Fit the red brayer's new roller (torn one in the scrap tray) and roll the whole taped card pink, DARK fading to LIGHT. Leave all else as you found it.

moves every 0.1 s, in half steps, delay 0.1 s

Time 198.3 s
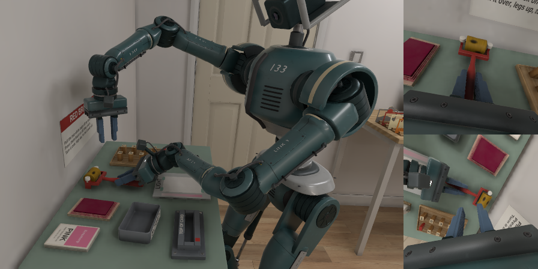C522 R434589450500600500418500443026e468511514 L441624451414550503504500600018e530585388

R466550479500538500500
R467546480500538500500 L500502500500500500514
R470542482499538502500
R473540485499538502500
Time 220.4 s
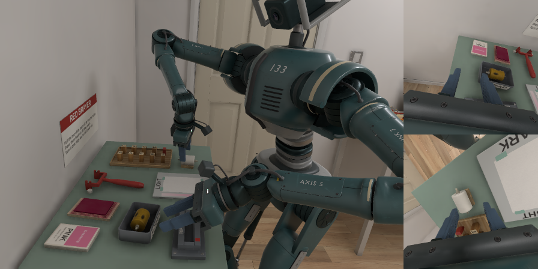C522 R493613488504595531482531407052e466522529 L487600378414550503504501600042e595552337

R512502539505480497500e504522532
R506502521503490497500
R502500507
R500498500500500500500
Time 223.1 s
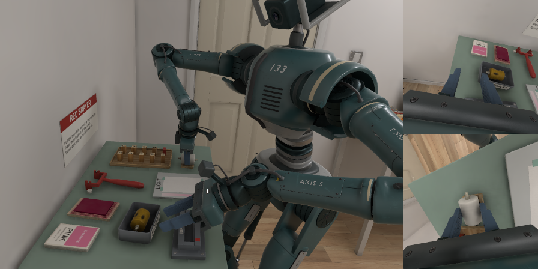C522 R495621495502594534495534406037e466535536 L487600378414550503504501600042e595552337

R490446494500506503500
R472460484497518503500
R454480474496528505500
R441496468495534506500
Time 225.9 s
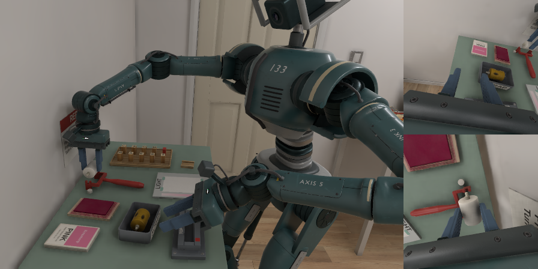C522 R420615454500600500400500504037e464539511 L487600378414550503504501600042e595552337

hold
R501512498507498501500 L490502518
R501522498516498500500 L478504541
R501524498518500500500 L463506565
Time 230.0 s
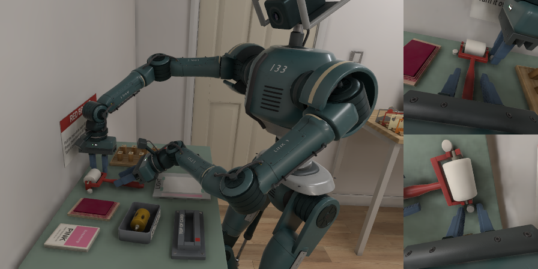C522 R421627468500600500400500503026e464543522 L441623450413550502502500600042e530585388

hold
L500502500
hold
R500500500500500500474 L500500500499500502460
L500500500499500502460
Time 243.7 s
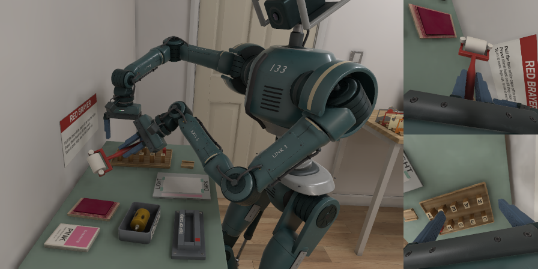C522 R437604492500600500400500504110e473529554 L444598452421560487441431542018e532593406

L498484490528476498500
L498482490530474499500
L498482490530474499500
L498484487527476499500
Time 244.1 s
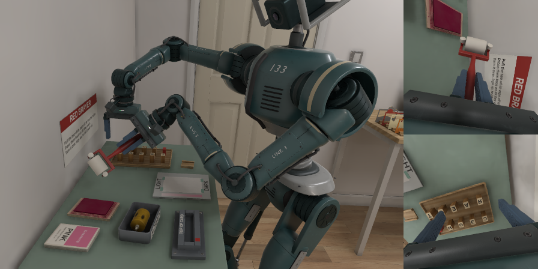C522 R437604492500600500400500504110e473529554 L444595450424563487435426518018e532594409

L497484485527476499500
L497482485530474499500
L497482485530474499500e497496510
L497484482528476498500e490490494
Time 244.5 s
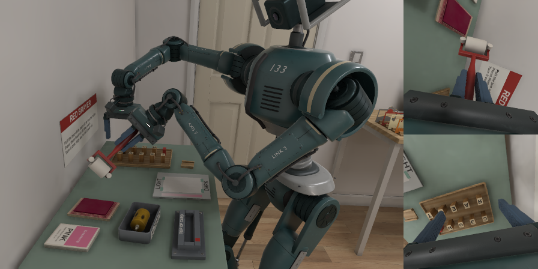C522 R437604492500600500400500504110e473529554 L444592447427567487434426489018e533594413

L497484479528476498500e491492492
L498484477528476498500e492492491
L498484477530476499500e493492486
L499486473530474499500e497496492
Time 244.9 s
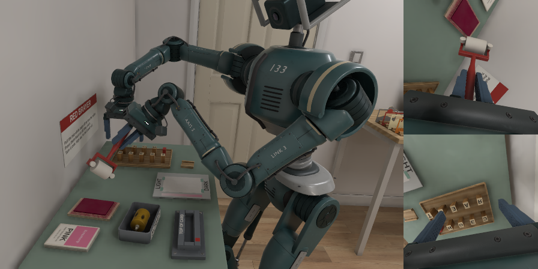C522 R437604492500600500400500504110e473529554 L443588442430571489438433459018e530592411

R500500500 L499488473528474498500e497498497
L498488475528476498500e495494488
L499492473528476498500e499498486
L500500469528474498500
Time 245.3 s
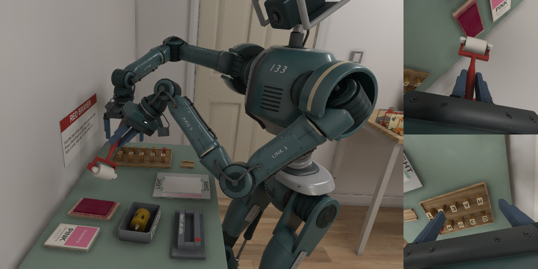C522 R437604492500600500400500504110e473529554 L443586437432573492446444437018e530591410

L503508469531474498500
L502508470530476499500
L502510467528476498500e510508485
L502510467528474498500e508506478
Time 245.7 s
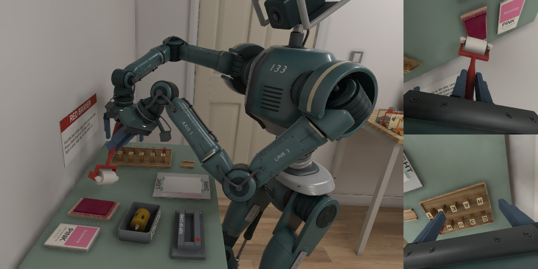C522 R437604492500600500400500504110e473529555 L443587430434575497461463416018e532594409

L504512464528474498500
L507514467528476498500
L506514465530476499500
L505514467528476498500
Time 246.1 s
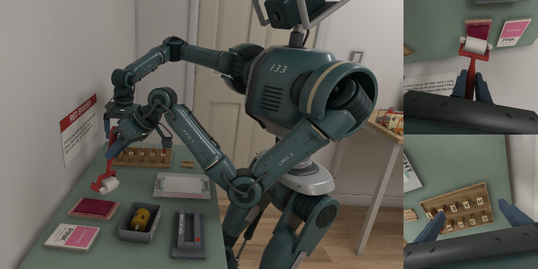C522 R437604492500600500400500504110e473529555 L444590422436576502477483404018e536597408

L505512473524480497500
L504508480517486499500
L503504490508492499500
hold
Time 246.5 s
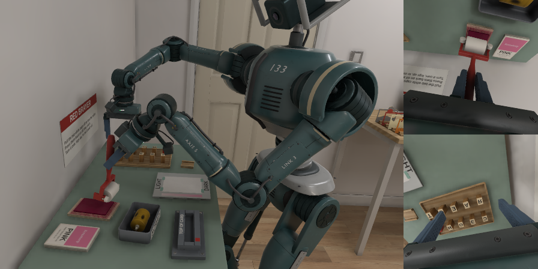C522 R437604492500600500400500504110e473529554 L445592417436577506489499401018e538598409

L500500500
hold
hold
L498510499502500501500
L495520496
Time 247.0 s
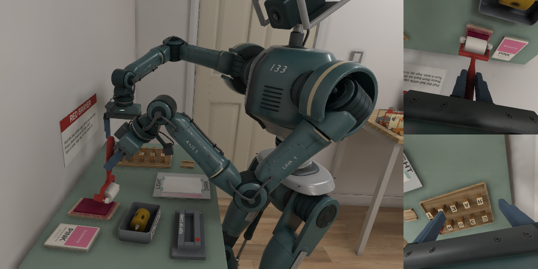C522 R437604492500600500400500504110e473529554 L445592417436577506491500400018e538599409

L494526495
L494526495
L496526499
L496524502
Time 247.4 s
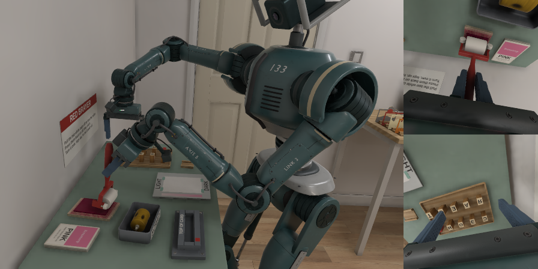C522 R437604492500600500400500504110e473529554 L444597416436576506491500400018e540600409

L482514503
L463510503501498498500
L439510506
L425510507500500497500e450458494
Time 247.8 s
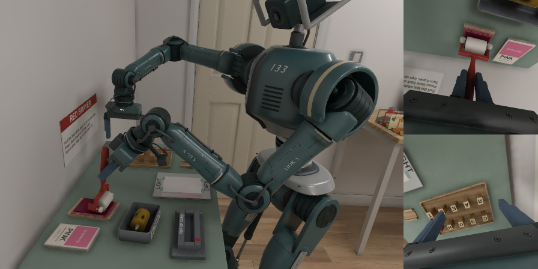C522 R437604492500600500400500504110e473529554 L440599416435576506491500400018e539599409

L432510505e455458482
L449508504e465464486
L473496501
L498482499
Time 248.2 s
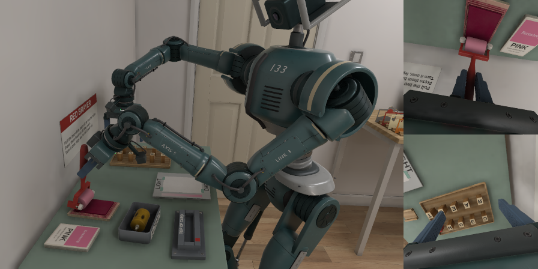C522 R437604492500600500400500504110e473529554 L426599417435576506491500400018e529591407

L535480496
L569486493
L586500492
L580508492
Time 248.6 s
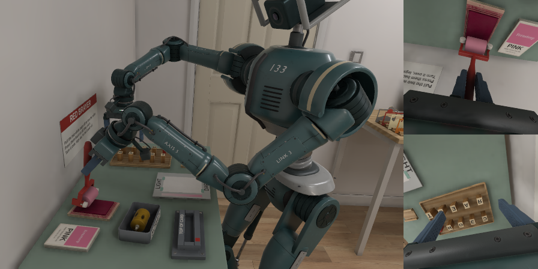C522 R437604492500600500400500504110e473529554 L435596416435576506491500400018e535596405

L551518496
L517522499
L483518501
L461510503
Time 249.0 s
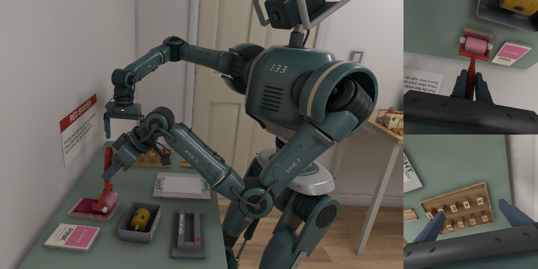C522 R437604492500600500400500504110e473529554 L444599416435576506491500400018e541600405

L439510506
L427510506
L432510505
L449506504
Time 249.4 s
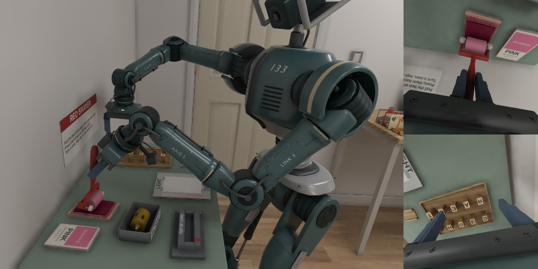C522 R437604492500600500400500504110e473529554 L432599417435576506491500400018e533594406

L470494501
L487482500
L494480500
hold
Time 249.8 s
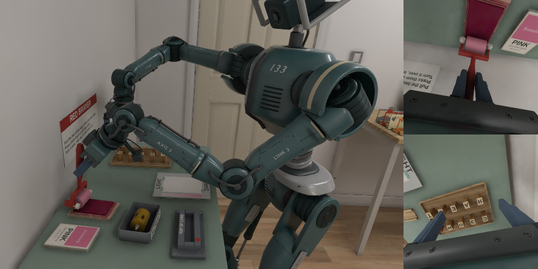C522 R437604492500600500400500503110e473529554 L425598417436576506491501400018e528589407

L500496500
hold
hold
hold
L503480500
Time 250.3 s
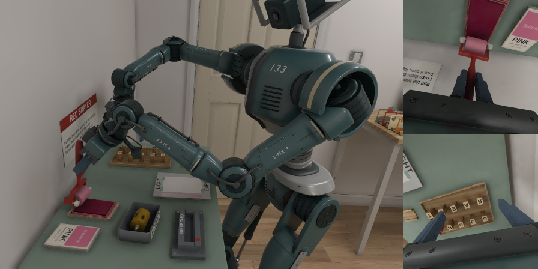C522 R437604492500600500400500504110e473529554 L425597417436576506491501400018e527588407

L507462501500504500500
L525458508500514500500
L546470513500524500500
L561484518502532501500
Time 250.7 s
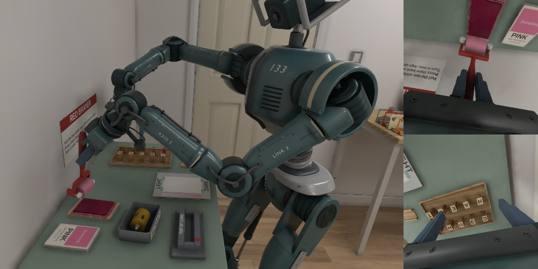C522 R437604492500600500400500504110e473529554 L429590418436576510484500401018e526587406

L570496520502536501500
L572502520500538500500
L574500521500538500500
L574500521500540500500
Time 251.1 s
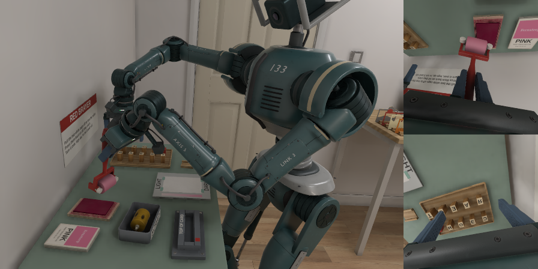C522 R437604492500600500400500504110e473529554 L443589423441576526460500408018e533593402

L574500521500540500500
L575500520500538500500
L577500521500538500500
L577502521501540498500e529512469
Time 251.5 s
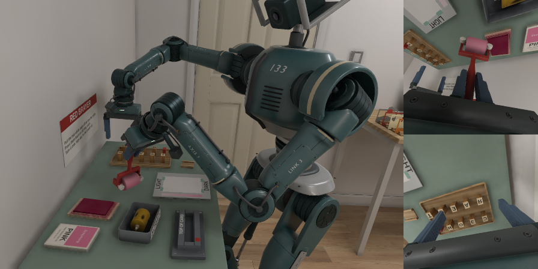C522 R437604492500600500400500504110e473529555 L459589427450576541436500423018e539598398

L575502520501540498500e529506448
L577506518500538500500e530500434
L575510520500538500500e532496432
L576512522501540498500e532490435
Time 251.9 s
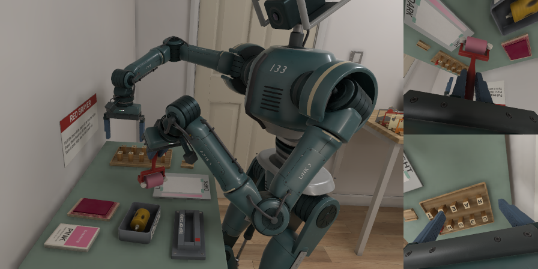C522 R437604492500600500400500504110e473529555 L475590432463577553417499444018e545600389

L574514521501540498500e531492448
L574516521503538500500e530492452
L575518520501538498500e530496462
L575518520501538498500e527500478
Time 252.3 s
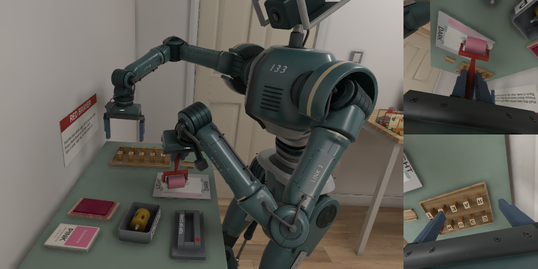C522 R437604492500600500400500504110e473529555 L490593436480576561405500469018e552598377

L572516520500538500500e523498480
L558512515500530500500e516490472
L541508511500522500500e508490478
L522504505501512498500
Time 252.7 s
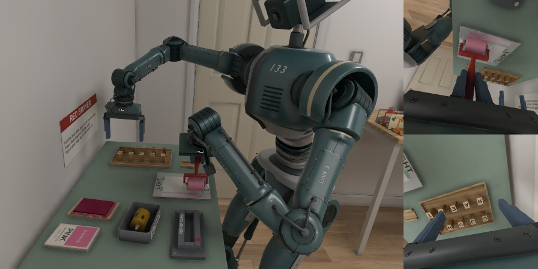C522 R437604492500600500400500504110e473529555 L504596440496577564400500493018e557597372

hold
hold
hold
L498514499499498502500
L497528500
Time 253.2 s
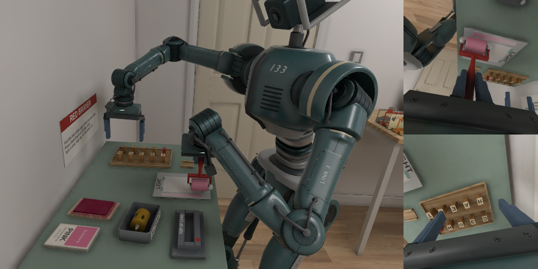C522 R437604492500600500400500504110e473529555 L506597441498576564400500497018e558597370

L498532506499498502500
L497526519
L498514543
L497510566
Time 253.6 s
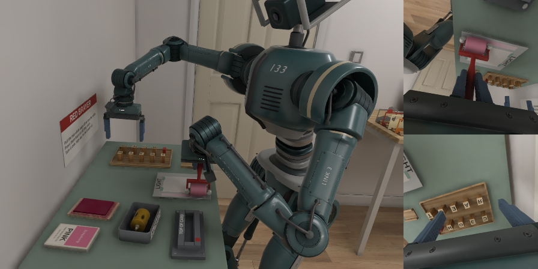C522 R437604492500600500400500504110e473529554 L505602443497577564400499496018e560598372

L496510581
L497510587496500499500
L497510584
L498508577e468508559
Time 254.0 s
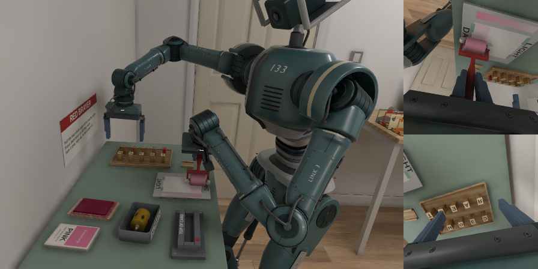C522 R437604492500600500400500504110e473529554 L504602458497576564400499496018e553600381

L497500558490500499500
L496490541483498499500
L491490526482498500500
L487494515483500501500
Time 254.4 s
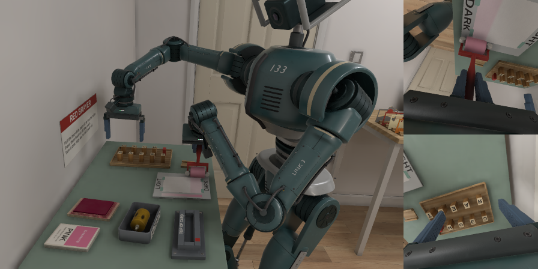C522 R437604492500600500400500504110e473529554 L504601471497580559400500495018e544600391

L490508499
L497518482
L502516454501500498500
L502510430
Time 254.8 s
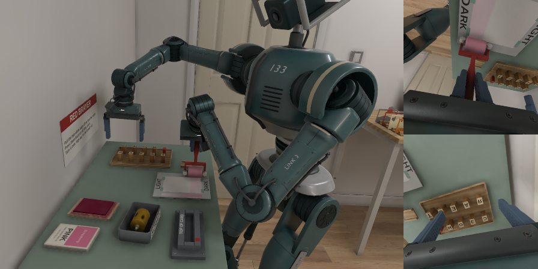C522 R437604492500600500400500504110e473529555 L502602472497584554400499495018e540597393

L503510416
L504512412
L503510413
L504508419e540496453
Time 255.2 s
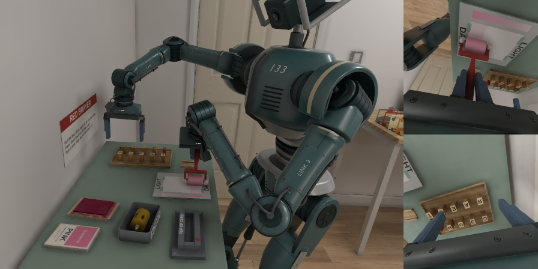C522 R437604492500600500400500504110e473529555 L503602456497584554400499495018e547597381

L504500437504500498500e537500463
L502490457513500500500
L499488473517500501500
L497494485516500500500
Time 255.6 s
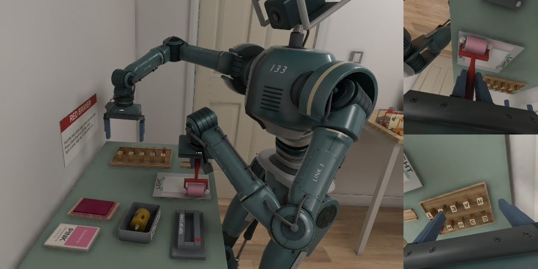C522 R437604492500600500400500504110e473529555 L503601443497582557400500495018e554597373

L497510500511500499500
L499518517
L499514544
L498510567
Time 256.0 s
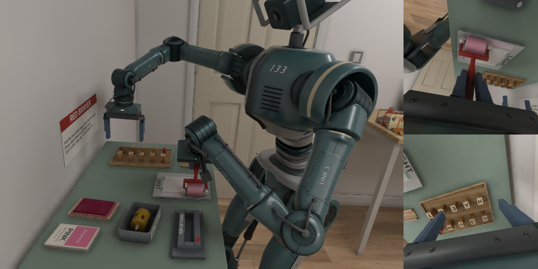C522 R437604492500600500400500504110e473529555 L503602443497576565400499496018e557599374

L496510581496500499500
L497510587
L498510585
L498508577e473508559
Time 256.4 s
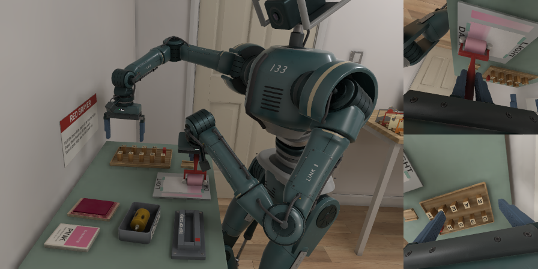C522 R437604492500600500400500504110e473529554 L502602458497577564400500496018e551600381

L499500554
L498490533
L500488516
hold
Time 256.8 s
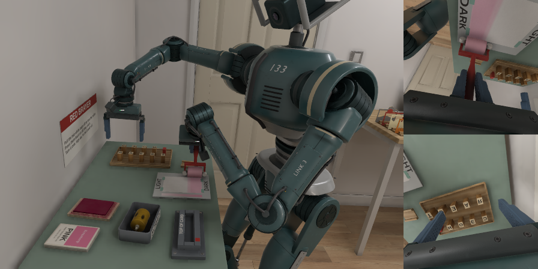C522 R437604492500600500400500504110e473529554 L501601470497577563400500496018e546600391

hold
hold
L488498490500492500500
L474498478500482500500
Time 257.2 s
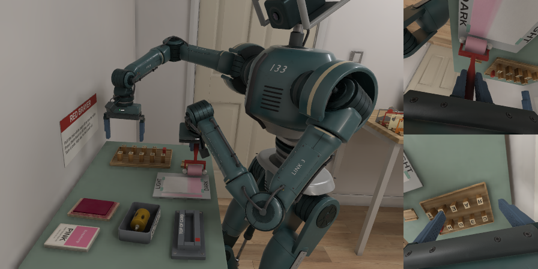C522 R437604492500600500400500504110e473529554 L501600471497577563400500495018e545600391

L459496465500472500500
L450496457500466500500
L445496453500462500500
L444496452500460500500
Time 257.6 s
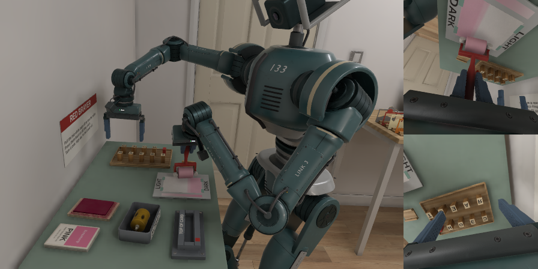C522 R437604492500600500400500504110e473529554 L491599462481577561405500470018e547600387

L445494450500460500500
L445494450500462500500
L444496449500462500500e503502497
L444496449500460500500
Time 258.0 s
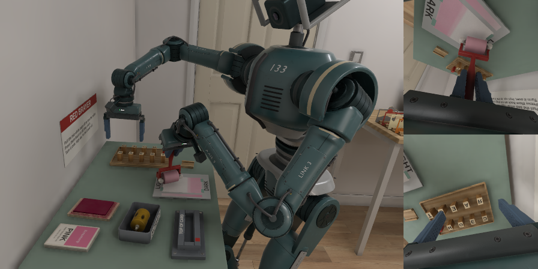C522 R437604492500600500400500504110e473529554 L481598452467577554415500447018e547599385

L447496452500460500500
L445494450500462500500
L446494449500462500500
L446494449499462502500
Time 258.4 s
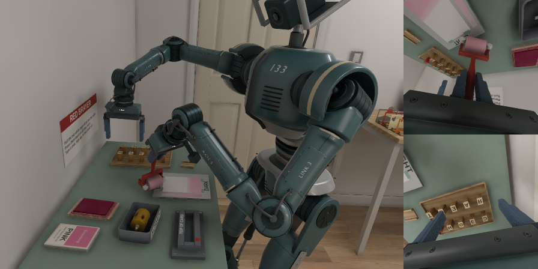C522 R437604492500600500400500504110e473529555 L469597441453577543434501425018e547599385

L448496447499460502500
L448496447500460500500
L448494447500462500500
L448494447500462500500
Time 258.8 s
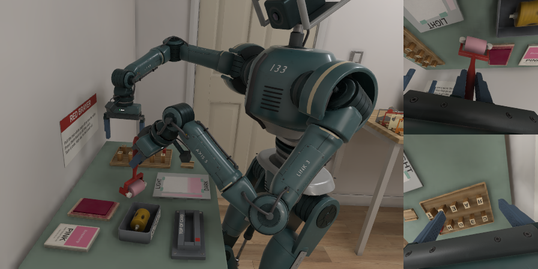C522 R437604492500600500400500504110e473529555 L458596429442577527458500409018e544597386

L448496447500462500500
L451496450500462500500
L461496459499468502500
L472496471499478502500
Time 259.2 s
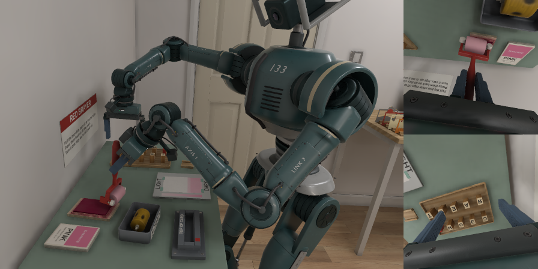C522 R437604492500600500400500504110e473529555 L447596418437577511484501401018e540595387

L485498484500488500500
hold
hold
hold
hold
